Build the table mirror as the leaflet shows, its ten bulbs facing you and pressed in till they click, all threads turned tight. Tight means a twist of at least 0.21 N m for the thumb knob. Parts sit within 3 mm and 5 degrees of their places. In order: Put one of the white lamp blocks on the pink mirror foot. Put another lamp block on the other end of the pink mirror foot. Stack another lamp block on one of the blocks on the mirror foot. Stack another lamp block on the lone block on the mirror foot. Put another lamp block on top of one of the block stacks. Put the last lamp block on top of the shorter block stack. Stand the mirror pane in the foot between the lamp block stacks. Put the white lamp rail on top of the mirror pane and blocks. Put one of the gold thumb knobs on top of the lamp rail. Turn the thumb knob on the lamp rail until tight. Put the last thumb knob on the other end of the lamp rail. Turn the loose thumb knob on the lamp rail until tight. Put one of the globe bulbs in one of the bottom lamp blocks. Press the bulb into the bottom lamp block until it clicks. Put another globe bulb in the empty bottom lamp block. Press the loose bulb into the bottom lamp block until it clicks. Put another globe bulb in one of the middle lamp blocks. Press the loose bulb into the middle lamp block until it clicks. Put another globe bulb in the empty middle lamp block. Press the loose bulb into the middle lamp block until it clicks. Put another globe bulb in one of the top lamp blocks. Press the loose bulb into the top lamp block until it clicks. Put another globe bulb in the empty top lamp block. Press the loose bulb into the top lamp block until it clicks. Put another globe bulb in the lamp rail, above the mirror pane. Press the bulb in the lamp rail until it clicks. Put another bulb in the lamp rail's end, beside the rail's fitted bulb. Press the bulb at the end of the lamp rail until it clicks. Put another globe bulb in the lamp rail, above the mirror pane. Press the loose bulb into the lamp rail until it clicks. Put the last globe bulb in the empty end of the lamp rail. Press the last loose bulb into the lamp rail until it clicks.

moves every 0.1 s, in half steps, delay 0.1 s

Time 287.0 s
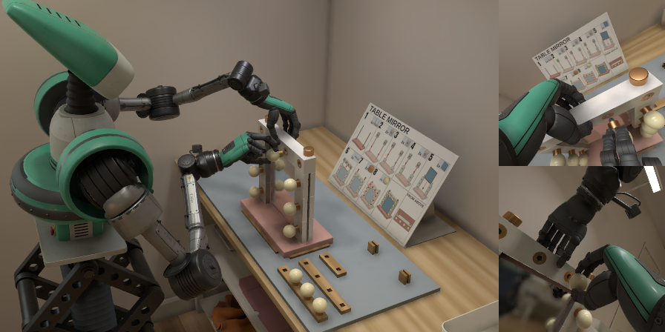C528 R510677599589542517541409509026t515526624i524567625m506567625r490542556l478541551e465705506 L520676613507598482409499458030t515473623i522428626m504427627r487426622l472427609e431665656

R502502501505494489500 Lt503469488
R504502502505494489500 Lt503470488m500508498
Lt503471489i499516496
R504500502 Lt503472489i499515496
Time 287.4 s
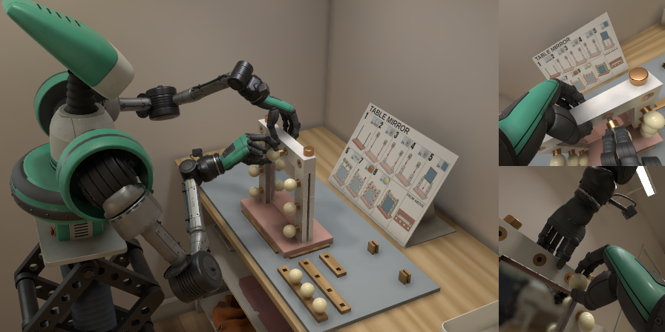C528 R510677599591536521536407507026t515526624i524567625m506567625r490542556l478541551e466705504 L520676613507598482409499458030t515473624i522428626m504427627r487426622l472427609e431665656

R505500503 Lt502473490i499515497m500507498
R509500504 Li499514497
R511500505
R511500505
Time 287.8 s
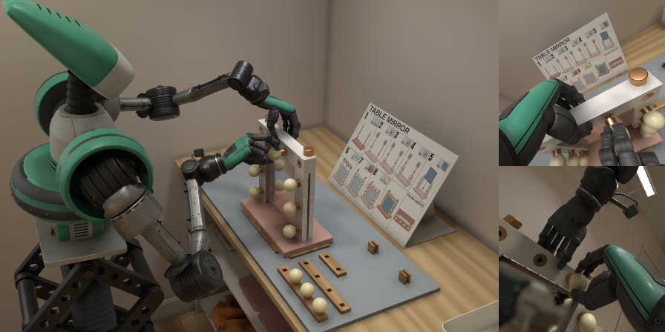C528 R512677600591536521536407507026t515526624i524567625m506567625r490542556l478541551e466704504 L520676613507598482409499458030t515473624i521428626m504427627r487426622l472427609e431665656

R513500506 Lt502475491r500501500
R509500504
R505500503
Li500513497
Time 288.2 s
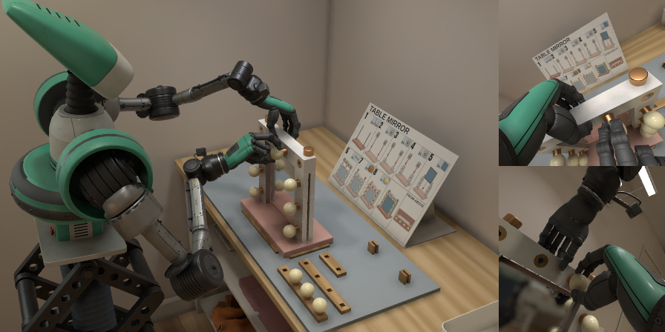C528 R513677601591536521536407507026t514525624i523566625m506567625r490542556l478541551e467704505 L520676613507598482409499458030t515473623i522427626m504427627r487426622l472427609e431665656

Lt503474490i500514497
Lt503472490
Rt502516496i499493498m500492497r500501500 Lt503471489i499515497
Rt501505499i500498499m500498499r500501500
Rt500499500i500501500m500501500r500499500 Lt502473490
R504502502t500499500i500502500m500502500r500499500
R502502501t500499500i500502500m500502500 Lt502474491i500514497
Rt500499500i500503500m500502500
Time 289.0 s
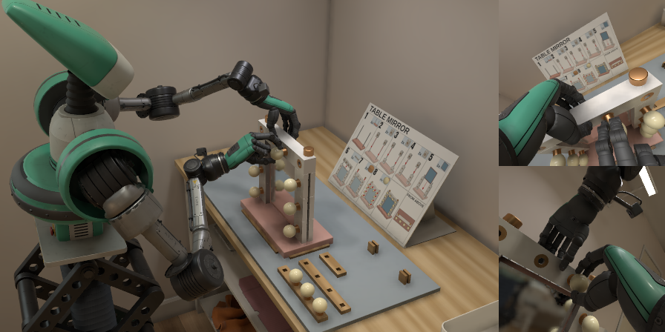C528 R513677601591536521536407507031t514523624i523568625m506569625r490542556l478541551e467704505 L520676613507598482409499458030t515473624i521427626m504427627r487426622l472427609e431665656

Rt500495500i500507500m500506500r500500502l500499501
Rt501492500i500508500m500508500r500500504l500499503 Lt502475491m501506499
R498500499t501494500r500499503l501498506
R488500492t501498500i500503500r500499506
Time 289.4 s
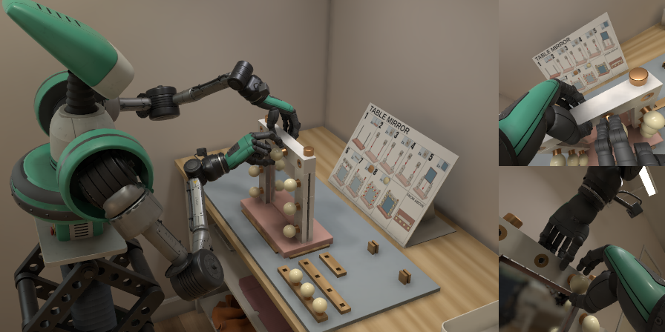C528 R513677601591536521536407507045t515516624i524576625m506577625r490541560l478540554e467704505 L520676613507598482409499458031t515473624i522427626m504427627r487426622l472427609e431665656

R478496485m501501500l500500503
R473484483r500500504l500500503e501498489
R478470485l500500502
R494468493r500500502
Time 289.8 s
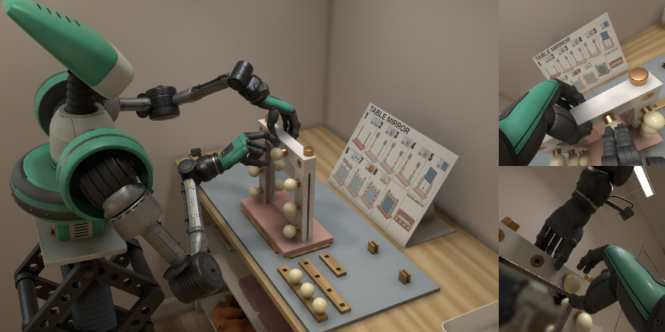C528 R508674598591536521536407507046t515516624i524577625m507578625r490541565l479539558e466704503 L520676613507598482409499458031t515473624i522428626m504427627r487426622l472427609e431665656

R508476502l500500501 L500502500
R520480509 L496502498
R524484514 L493500497
R524488514 L487500494t502474490i499513497
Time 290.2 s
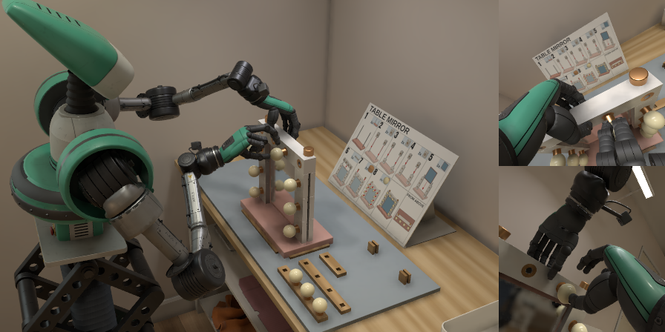C528 R511671598591536521536407507046t515516624i524577625m507578625r490541566l478539559e467704504 L520676613508598482409499458031t515472623i522427626m504426627r487426622l472426609e431665656

R522490510 L484500492
R524494509t503506500 L484502492i499517496m500510497r500503499l500502500
R524498509t505509500 L486502491t502476491i499524494m500517495r501506499l500502500
R521500508t507513501 L486500491t503471488i498529493m500519494r501506498
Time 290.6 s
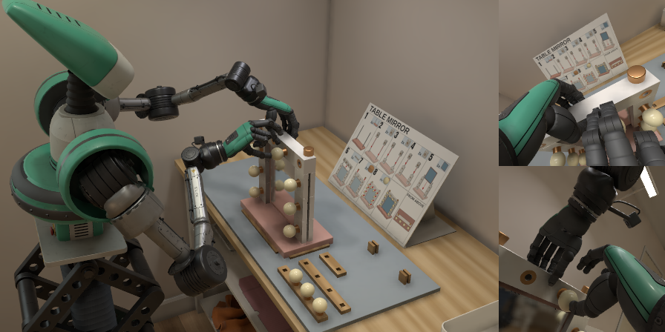C528 R512669600590538521537408508056t509506623i524577625m507578625r490541566l478539559e468703507 L519676612508598482409500458030t516467622i522422626m504422627r487421622l473422609e430665657

R520498505t509517501 Lt504468484i498532491m500521493
Rt511519501 Lt504468484
Rt512522500 Li499532491r500506499l500503500
Rt513524500 Lt503470485i499531491
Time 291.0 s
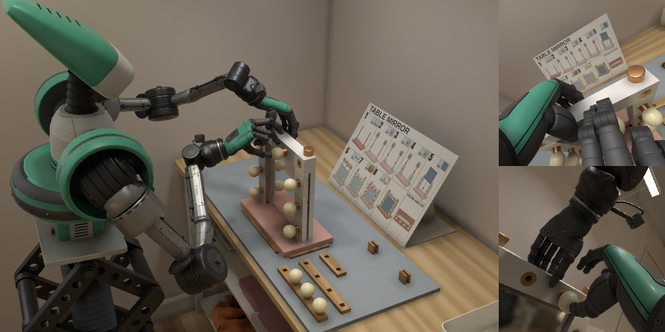C528 R512668601589540521539408509056t509506624i524577625m507578625r490541566l478539559e469703508 L518676612509598482409500458030t516466622i522422626m504421627r487420622l473421609e430665657

Rt514526499 Lm500521494
Rt514527499 Lt503471486i498530492r500505499
Rt515529498 Lt504470485i498532492r501506499
Rt515531498
Rt516532497
R511504501t516533496 L495500497
R494512488t517533495 L505500503
